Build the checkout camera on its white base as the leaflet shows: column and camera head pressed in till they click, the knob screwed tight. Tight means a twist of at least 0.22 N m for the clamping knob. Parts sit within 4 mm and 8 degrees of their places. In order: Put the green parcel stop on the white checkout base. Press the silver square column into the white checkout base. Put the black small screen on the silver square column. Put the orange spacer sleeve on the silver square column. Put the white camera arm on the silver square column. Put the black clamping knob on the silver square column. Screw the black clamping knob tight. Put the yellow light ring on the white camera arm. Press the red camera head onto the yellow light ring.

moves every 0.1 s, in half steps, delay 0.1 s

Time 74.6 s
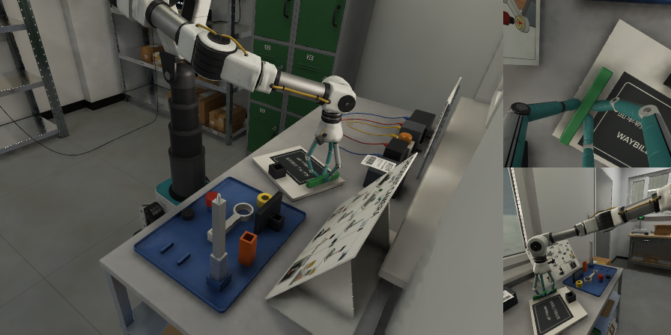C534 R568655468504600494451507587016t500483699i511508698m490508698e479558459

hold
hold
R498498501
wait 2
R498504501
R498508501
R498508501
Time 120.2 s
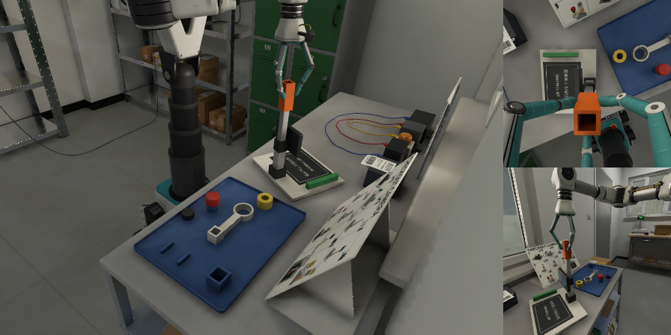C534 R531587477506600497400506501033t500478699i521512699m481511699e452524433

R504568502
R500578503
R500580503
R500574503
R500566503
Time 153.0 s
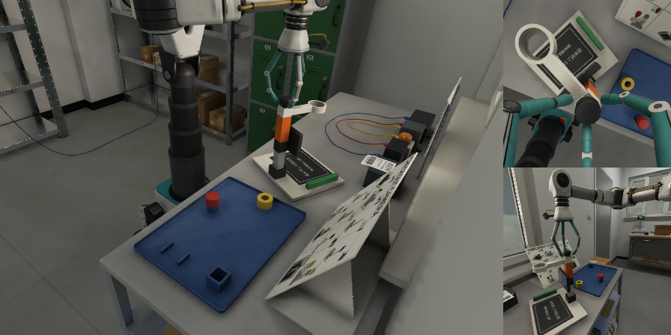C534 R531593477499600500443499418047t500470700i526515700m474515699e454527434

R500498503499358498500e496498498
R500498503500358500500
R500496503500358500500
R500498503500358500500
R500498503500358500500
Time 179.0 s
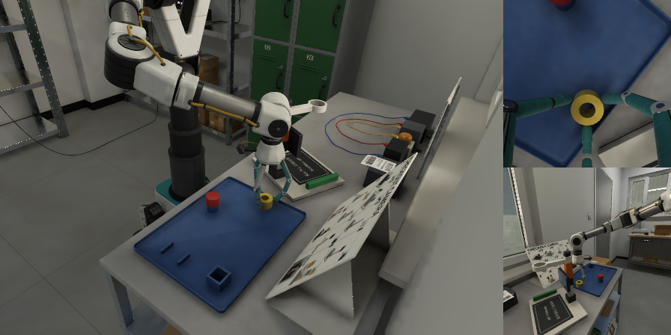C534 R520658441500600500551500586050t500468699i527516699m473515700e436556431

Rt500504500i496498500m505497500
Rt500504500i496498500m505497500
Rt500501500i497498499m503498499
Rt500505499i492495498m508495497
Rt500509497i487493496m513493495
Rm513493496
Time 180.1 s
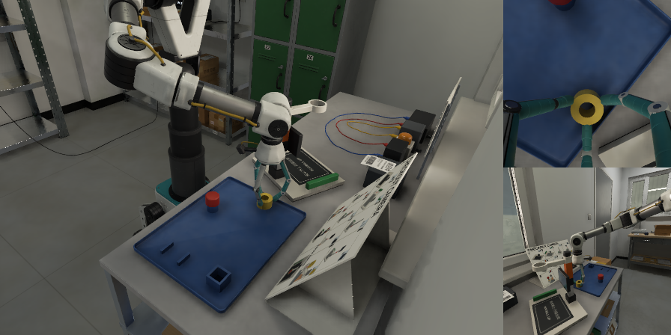C534 R520658441500600500551500586042t500472699i524514699m477513699e436556431

R500422503
R501404504
R502386506
R506370508
R507360512
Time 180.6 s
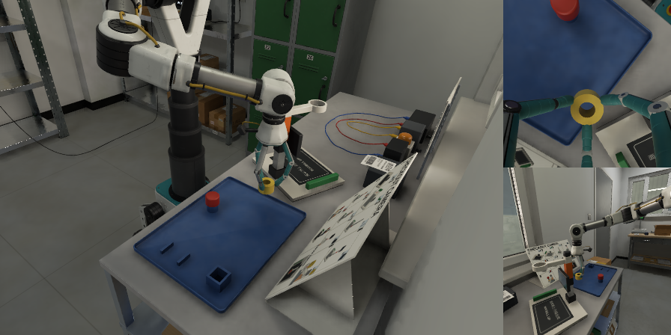C534 R520640441500600500551500586042t500472699i524514699m477513699e434548429

R509356516
R511356519
R514356522
R520358530
R524360537e529436506
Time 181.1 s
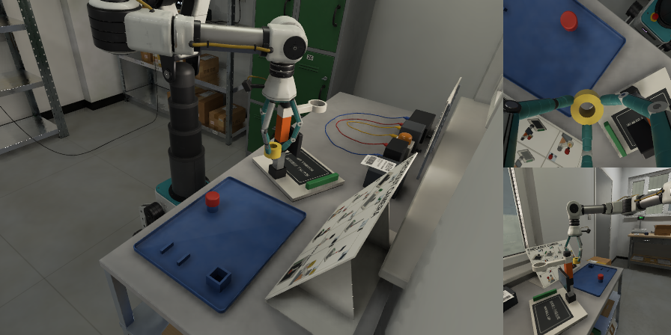C534 R523607445500600500551500586042t500472699i524514699m477513699e435533427

R531366546
R539370553501500502500
R547380565
R555394576
R566414593
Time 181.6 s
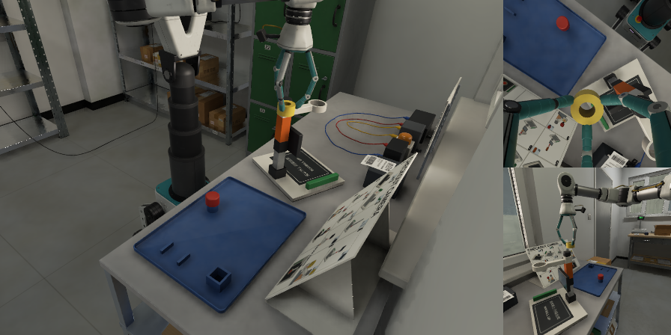C534 R530583454500600501551499586042t500472699i524514699m477513699e444522430

R574434605
R580456610
R583474613
R583494613500500500500
R577514609
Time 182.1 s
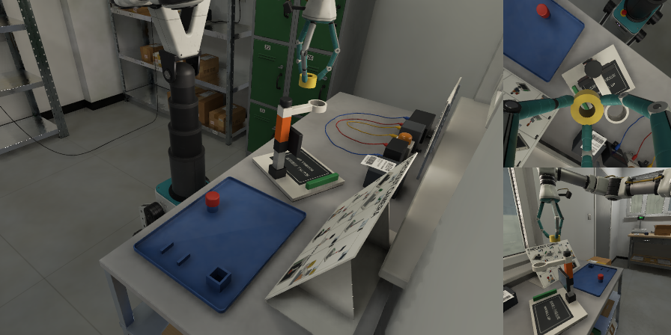C534 R546572476499600501551500586042t500472699i524514699m477513699e464515441

R565538592
R549558571
R530568545
R516566525
R507544512
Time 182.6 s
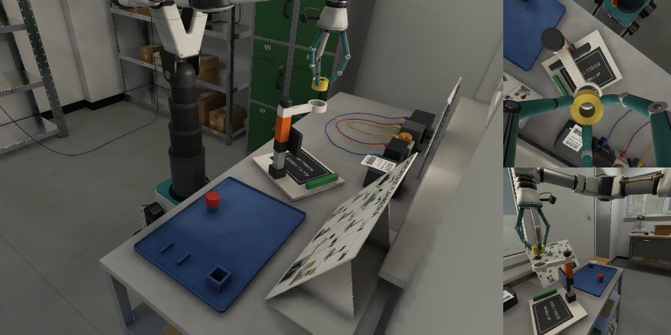C534 R558582492499600501551500586042t500472699i524514699m477513699e479518453

hold
hold
hold
hold
R501512502495500511500
R504524502490500520500
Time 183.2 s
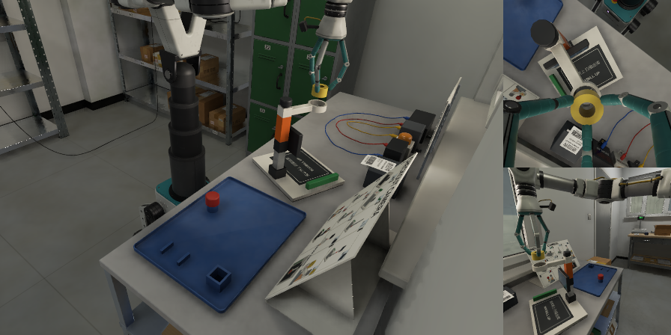C534 R559586493499600501551500586042t500472699i524514699m477513699e479521453

R506532505490500520500
R505528506
R500522503
R498514501
R500508503
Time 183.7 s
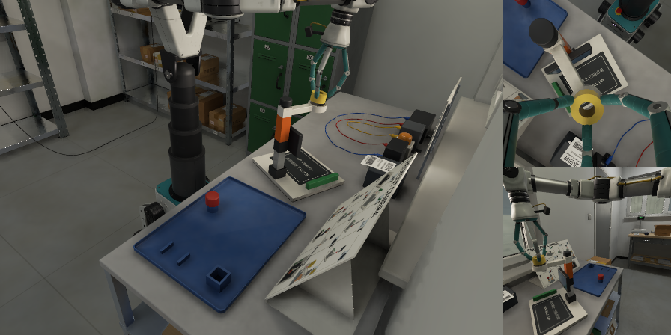C534 R559592493489599496550509586042t500472699i524514699m477513699e485523459

R505504506
R506502508
R508502507
R504502505500500497500
R500504503502500493500m511494497
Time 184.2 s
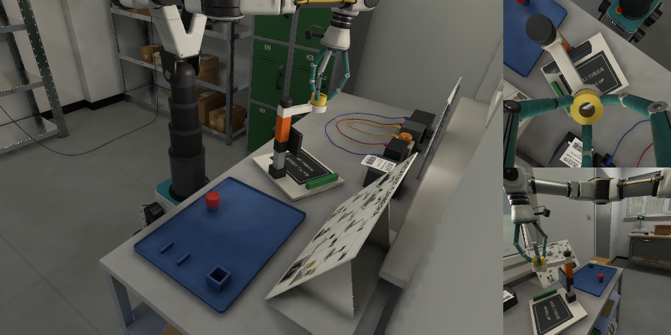C534 R560594493489599496550509586042t500472699i524514699m478513699e485524460

R497506502504500492500
R496508501506500491500
hold
hold
hold
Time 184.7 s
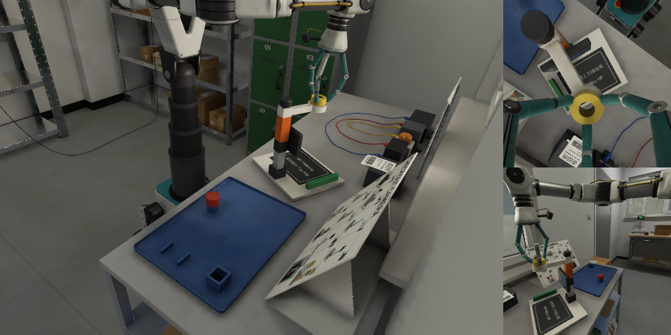C534 R559595492494600499551504586042t500472699i524513699m478513699e483525457

hold
R497508502502500493500
R493514500505500489500
R492514499
R496508501504500495500
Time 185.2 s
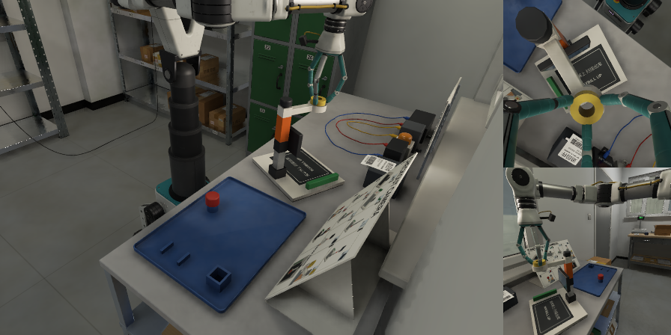C534 R559597492498600501551501586042t500472699i524513699m478513699e481526454

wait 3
Rt500507498i490495497m509496498
Rt500502499i497498499m503498499
Rt500499500i501500500m499500500
Rt500499500i501501500m499501500
R498500501t500498500i501501500m498501500
Rt500498500i502501500m498501500
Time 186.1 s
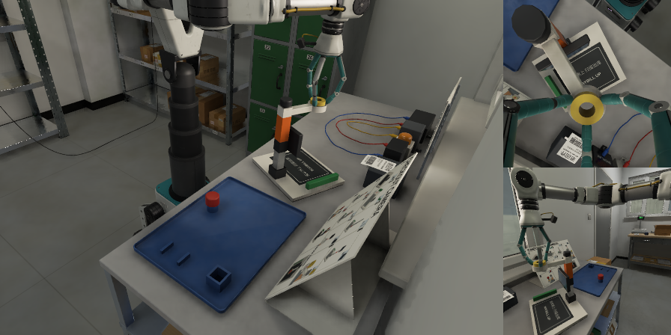C534 R559597492499600502551499586045t500470699i526515699m476513699e479527453

Rt500495500i504503500m493504500
Rt500496501m492505501
Ri503502500m492505501
Rm498501500
Rm501500500
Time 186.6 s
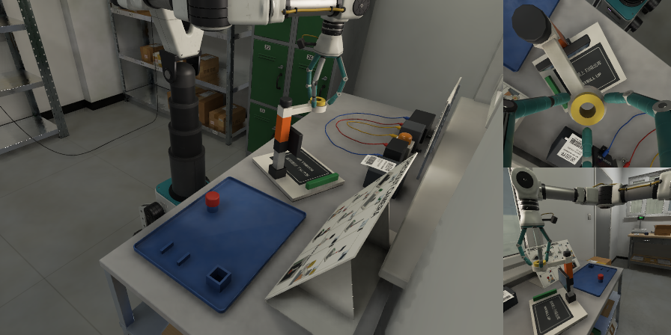C534 R559598492499600502551499586059t500465700i530518699m468518699e479527452

Rm502499500
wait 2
R500468503t500503500i498498500m503498500
R496436501t500507499i492495499m508495499
R483406490t500501500i499500500m501500500
R461396477t500497500m498502500
R434410454i504502501
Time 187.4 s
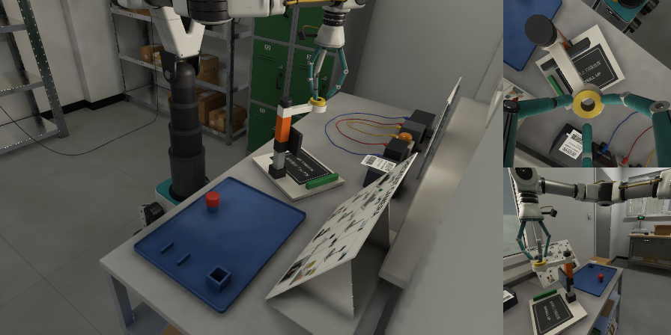C534 R558590492499600502551499586047t500470699i526515699m475515699e478523452

R411434436t500499500
R396466425m499500500
R388488418498500501500
R388508418
R388520418
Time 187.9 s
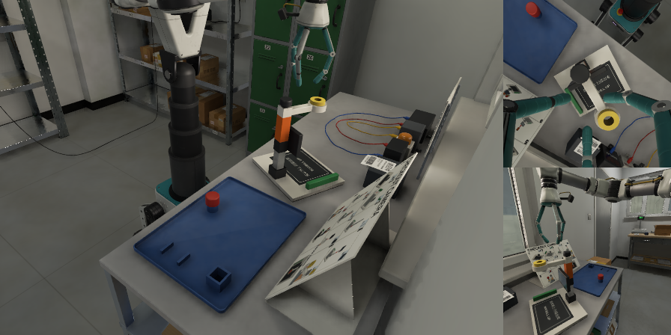C534 R540577478500600501551499586055t500466699i530517700m471517699e461518439

R389532420
R391538421
R392544423
R395550424e369524467
R396556425
